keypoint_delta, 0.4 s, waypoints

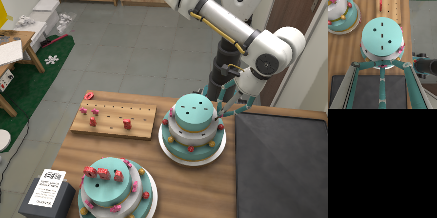R 156 643 471, -35 93 5, 60 18 78, 2, tips 0 -5 198, 4 3 199, -10 6 199. Base. Camera 1638, -3 79 61, 100 4 0

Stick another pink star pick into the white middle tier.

R493505501502501504497499497t500507497i489494496m511494496 B500500500
